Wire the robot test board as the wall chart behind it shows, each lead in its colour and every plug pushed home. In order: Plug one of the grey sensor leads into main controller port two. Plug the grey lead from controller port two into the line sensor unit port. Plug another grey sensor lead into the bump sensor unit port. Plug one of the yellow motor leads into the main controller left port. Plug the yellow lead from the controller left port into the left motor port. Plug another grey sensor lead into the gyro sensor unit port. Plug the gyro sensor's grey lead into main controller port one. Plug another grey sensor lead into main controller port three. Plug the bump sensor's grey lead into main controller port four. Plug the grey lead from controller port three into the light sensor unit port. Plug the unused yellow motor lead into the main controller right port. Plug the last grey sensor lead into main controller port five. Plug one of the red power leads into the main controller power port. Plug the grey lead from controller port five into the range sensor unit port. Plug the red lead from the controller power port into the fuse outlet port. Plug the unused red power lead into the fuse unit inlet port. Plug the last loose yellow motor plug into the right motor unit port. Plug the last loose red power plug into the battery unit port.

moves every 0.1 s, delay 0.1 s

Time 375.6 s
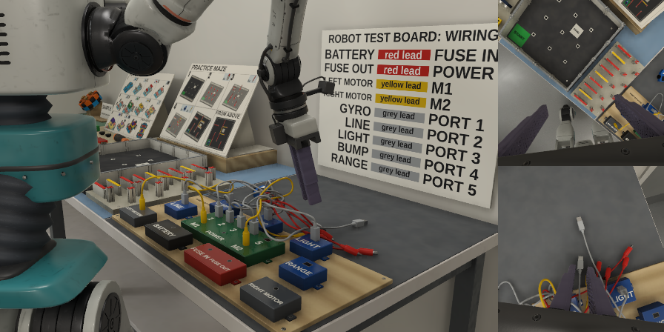C515 R530576466525596506524500403021e512454412 L410514540500600500600500497128e342459512

R501507500499497501500
R501514500499496501500
R502519501500495501500
R501522501
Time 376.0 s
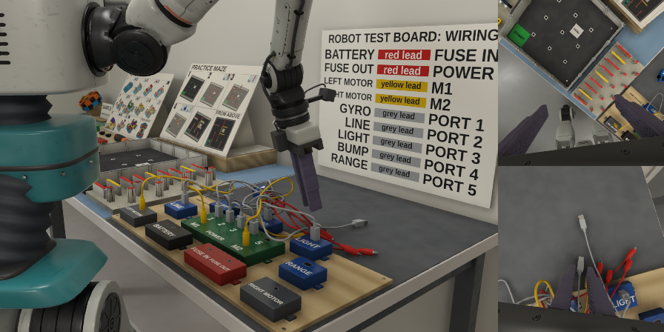C515 R531581466524597507529500404021e514456414 L410515540500600500600500497128e342459512

R500522500500499500500
R500517500
R500511500
R500506500
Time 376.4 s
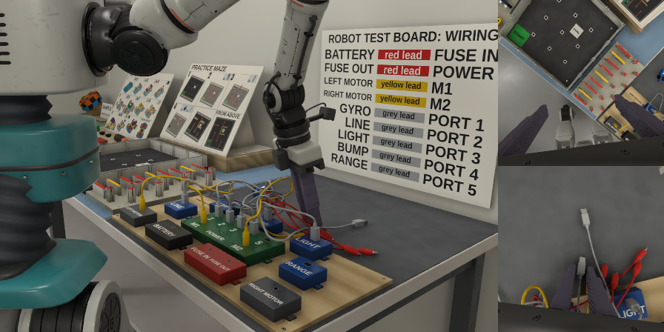C515 R531589466524597508531500405021e520463416 L410514540500600500600500497128e342459512

hold
hold
R500500500500500500479
hold
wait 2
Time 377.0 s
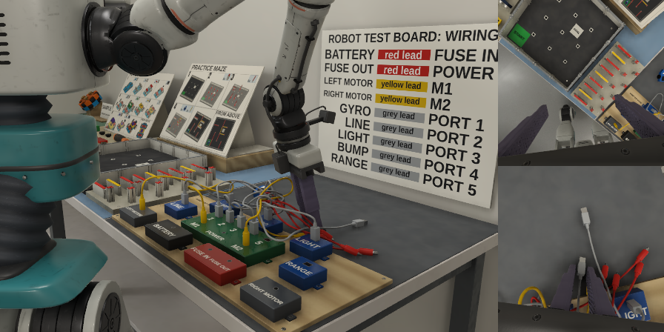C515 R531590466524597508531500405021e521464417 L410514540500600500600500497128e342459512

hold
hold
hold
hold
R503497501499499501500
